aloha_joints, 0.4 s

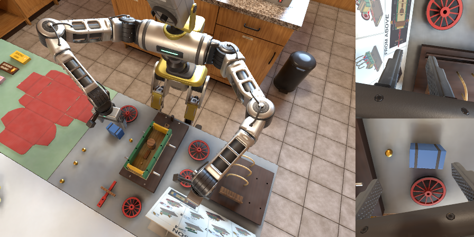R joints 114 41 -125 113 -80 66 60, 401 -173 132, 0 0 -100, 7 -100 0, 104. L joints 98 38 -108 65 -78 81 -76, 559 284 144, -1 0 -100, -98 20 1, 36. Torso joints 382. Base. Camera 697 235 953, -45 -14 -88, -34 94 2
[1.710, 0.660, -1.890, 1.142, -1.368, 1.413, -1.325, 0.33, 1.992, 0.712, -2.183, 1.977, -1.390, 1.155, 1.054, 0.95, 0.382, 0.000, 0.000, 0.000]

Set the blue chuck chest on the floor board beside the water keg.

[1.708, 0.659, -1.891, 1.142, -1.370, 1.410, -1.324, 0.33, 1.871, 0.787, -2.201, 1.981, -1.538, 1.111, 1.321, 0.95, 0.384, 0.000, 0.000, 0.000]
